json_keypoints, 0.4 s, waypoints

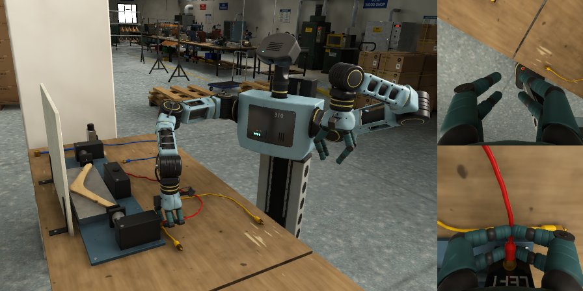R 562 -145 811, 1 -1 -100, 46 89 0, 0, tips 19 -5 106, 19 7 107, -19 12 107, -19 -12 107. L 393 310 1121, 0 0 -100, 0 -100 0, 28, tips 19 22 131, 19 -22 131, -19 -22 131, -19 22 131. Base. Camera 1346 497 1466, -81 -48 -34, -52 85 4
{"right": {"points": [559.9, -143.3, 930.8, 557.1, -153.6, 810.8, 566.2, -135.8, 810.8], "thumb": [18.6, -5.1, 105.8], "index": [18.6, 7.0, 106.6], "middle": [-18.6, 12.1, 106.6], "ring": [-18.6, -12.4, 106.7]}, "left": {"points": [392.1, 310.3, 1241.5, 392.6, 285.9, 1121.6, 392.6, 333.6, 1121.4], "thumb": [18.6, 22.0, 131.0], "index": [18.6, -21.9, 131.2], "middle": [-18.6, -21.9, 131.2], "ring": [-18.6, 21.9, 131.2]}, "base": [0.0, 0.0, 0.000]}

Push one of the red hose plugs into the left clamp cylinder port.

{"right": {"points": [573.5, -152.0, 929.3, 571.1, -162.1, 809.4, 580.4, -144.3, 809.4], "thumb": [18.6, 8.9, 92.5], "index": [18.6, -13.7, 83.5], "middle": [-18.6, -10.5, 83.4], "ring": [-18.6, 10.6, 83.3]}, "left": {"points": [393.1, 309.0, 1241.5, 392.8, 285.5, 1121.4, 392.8, 332.9, 1121.5], "thumb": [18.6, 22.4, 131.2], "index": [18.6, -22.8, 130.7], "middle": [-18.6, -22.8, 130.7], "ring": [-18.6, 22.9, 130.6]}, "base": [0.5, 0.0, 0.000]}
